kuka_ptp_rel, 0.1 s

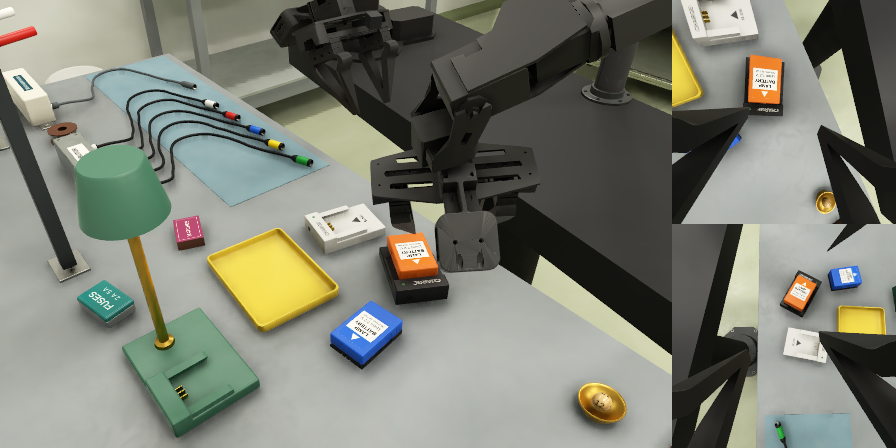R joints 53 37 54 22 68 115, 361 52 180, -7 48 -87, 92 37 13, 66. L joints 23 16 98 21 76 76, 385 254 121, -27 -26 -93, -85 52 11, 66. Camera 714 607 484, -38 -69 -61, -87 49 -1

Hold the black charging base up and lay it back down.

R: PTP_REL {A1 0.46, A2 -0.66, A3 1.82, A4 0.32, A5 -3.80, A6 5.53}
L: PTP_REL {A1 -0.01, A2 1.83, A3 0.37, A4 1.71, A5 -2.29, A6 1.60}
